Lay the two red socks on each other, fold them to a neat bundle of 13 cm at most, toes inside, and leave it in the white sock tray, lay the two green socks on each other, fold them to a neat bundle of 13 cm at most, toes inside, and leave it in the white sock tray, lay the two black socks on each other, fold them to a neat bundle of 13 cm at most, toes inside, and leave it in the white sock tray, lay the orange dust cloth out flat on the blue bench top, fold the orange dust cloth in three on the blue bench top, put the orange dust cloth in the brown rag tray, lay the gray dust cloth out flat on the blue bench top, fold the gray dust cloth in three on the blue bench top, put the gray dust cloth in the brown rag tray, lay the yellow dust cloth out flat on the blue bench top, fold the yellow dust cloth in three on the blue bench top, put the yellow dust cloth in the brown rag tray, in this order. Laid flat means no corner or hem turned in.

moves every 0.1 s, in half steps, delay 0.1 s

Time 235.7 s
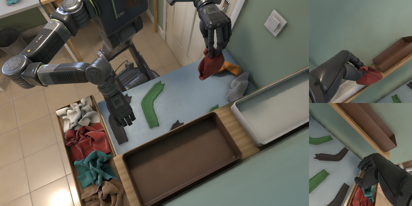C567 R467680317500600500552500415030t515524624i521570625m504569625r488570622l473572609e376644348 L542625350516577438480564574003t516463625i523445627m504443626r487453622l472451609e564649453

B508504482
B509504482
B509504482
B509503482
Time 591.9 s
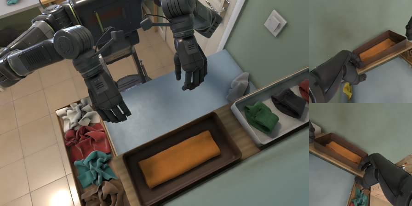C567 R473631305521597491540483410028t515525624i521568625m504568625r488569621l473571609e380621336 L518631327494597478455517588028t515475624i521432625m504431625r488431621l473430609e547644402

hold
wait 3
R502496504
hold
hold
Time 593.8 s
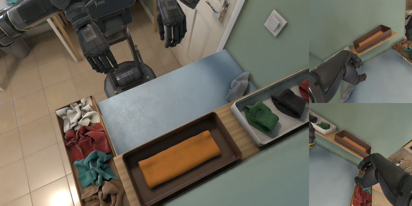C567 R460631349521597491540483410028t515525624i521568625m504568625r488569621l473571609e368620377 L505631371494597478456517588028t515475624i521432625m504431625r488431621l473430609e535643442

B466506500
B478504500
hold
hold
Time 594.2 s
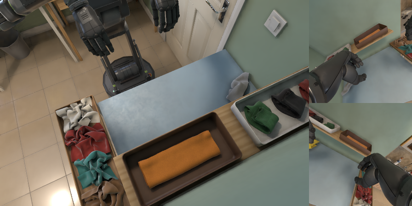C567 R455630363521597490540482410028t515525624i521568625m504568625r488569621l473571609e363620392 L501630385494597477456518588028t515475624i521432625m504431625r488431621l473430609e531643457

hold
hold
hold
hold
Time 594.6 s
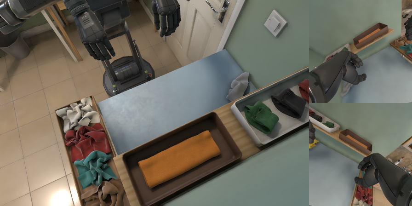C567 R456631360521597491540483410028t515525624i521568625m504568625r488569621l473571609e363620392 L501632382494597478455517588028t515475624i521432625m504431625r488431621l473430609e531643457

hold
hold
hold
hold
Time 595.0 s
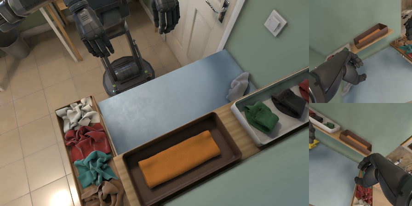C567 R456631361521597491540483410028t515525624i521568625m504568625r488569621l473571609e363620392 L501631383494597478455517588028t515475624i521432625m504431625r488431621l473430609e531643457

hold
hold
R497502506 L499502506
R500512504e504520496 L500512504e495524493
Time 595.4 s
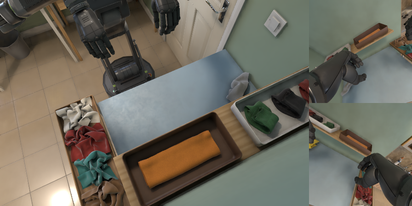C567 R456631361521597491540483410028t515525624i521568625m504568625r488569621l473571609e363620392 L501631383494597478455517588028t515475624i521432625m504431625r488431621l473430609e531643457

R500526502e506538497 L500526502e491540491
R502540500e507550495 L500540500e489554489
R500548500e503552494 L500548502e493558491
R502550502e501552494 L500550502e495560493
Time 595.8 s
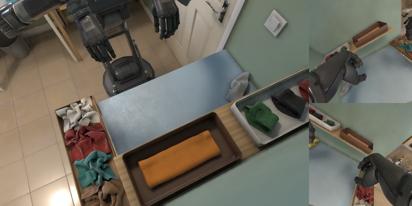C567 R456638361521597491540483410028t515525624i521568625m504568625r488569621l473571609e363626391 L501638382494597478455517588028t515475624i521432625m504431625r488431621l473430609e529650456

R500548502e501550494 L502548502e497556494
R500538502e503544494 L502540502e497548492
R500534504e504542496 L500534502e497542492
R500542504e505548494 L500542502e497550490
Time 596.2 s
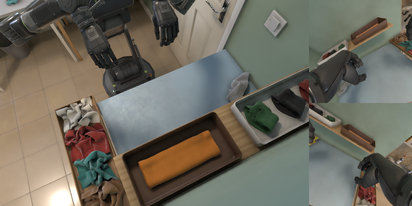C567 R456647361521597491540483410028t515525624i521568625m504568625r488569621l473571609e363636390 L501647382494597478455517588028t515475624i521432625m504431625r488431621l473430609e529661455

R502548502e505552492 L500546502e497554490
R500542500e505548492 L500542502e499550490
R500542500502500500500e505548492 L500544502e499550490
R500542502e505548490 L502544502e499552488
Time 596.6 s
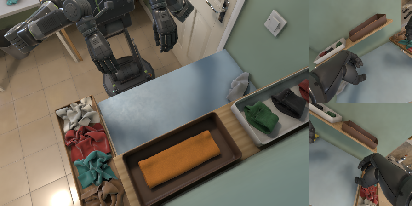C567 R456657360521597491540483410028t515525624i521568625m504568625r488569621l473571609e364648389 L501657382494597478455517588028t515475624i521432625m504431625r488431621l473430609e529674452

R502542504e505550490 L502542502502500500500e500550486
R502544502e505552488 L502544502e500552486
R500544502e503552488 L500544502e500554486
R500542502e503550488 L500544502e500554486
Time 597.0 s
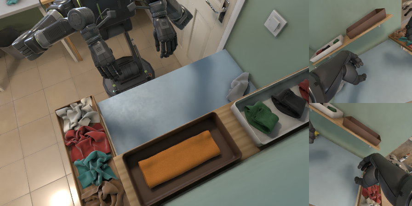C567 R456667360521597492540484410028t515525624i521568625m504568625r488569621l473571609e365658386 L502667382494598479455516588028t515475624i521432625m504431625r488431621l473430609e528684450

R500538504e505546488 L500538504e501548486
R500540504e505548488 L500538504e507544489
R500542504e505550487 L500540504e513540491
R500540504e505550487 L500540504e519536494
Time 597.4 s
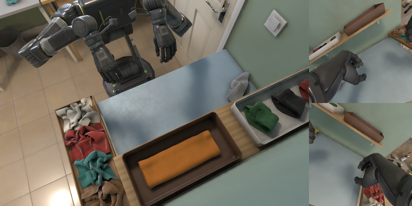C567 R456674360521597492540484410028t515525624i521568625m504568625r488569621l473571609e365665385 L501674382494597479455516588028t515475624i521432625m504431625r488431621l473430609e529691448

R500534504e508548485 L500536504e519532494
R500526504498500500500e510544485 L500528504498500500500e517526492
R499514506e509530489 L499514506e513514495
L497502506e508504499
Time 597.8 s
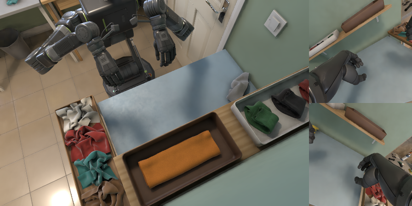C567 R456681361521597491540483410028t515525624i521568625m504568625r488569621l473571609e366676382 L501681382494597478455517588028t515475624i521432625m504431625r488431621l473430609e533699446

R499496506
L500498504
hold
hold
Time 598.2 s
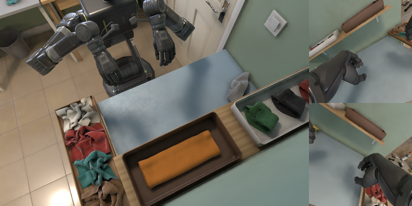C567 R456681361521597491540483410028t515525624i521568625m504568625r488569621l473571609e367676382 L501681383494597478455517588028t515475624i521432625m504431625r488431621l473430609e533698446

hold
L522508502t500506500i500494500m500495500r500494500l500494500e524498521
L548516503500500498500t500507500i500493500m500493500r500493500l500493500e548492543
L578526504500498496500m500494500e569488568
